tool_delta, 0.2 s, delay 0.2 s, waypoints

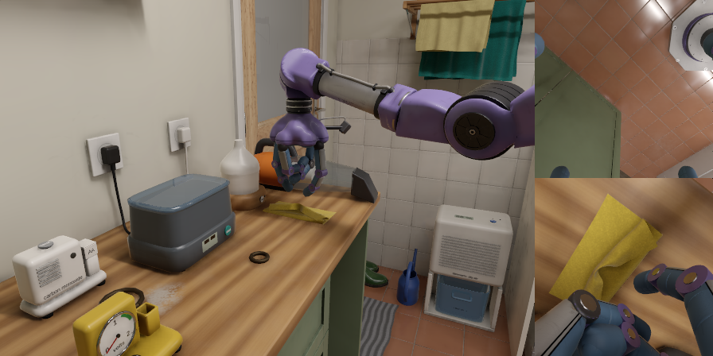R 69 298 865, -1 100 -2, -67 -2 -74, 0, tips 0 20 148, 27 0 179, 0 -24 109, -27 0 179. L -120 134 -113, 0 100 0, 45 0 89, 195, tips 0 110 179, 110 0 179, 0 -110 179, -110 0 179. Camera 379, -1 30 95, 100 2 0

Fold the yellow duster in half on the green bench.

R502503498502499481500t500511485i500500500m500498504r500500500 L500500500
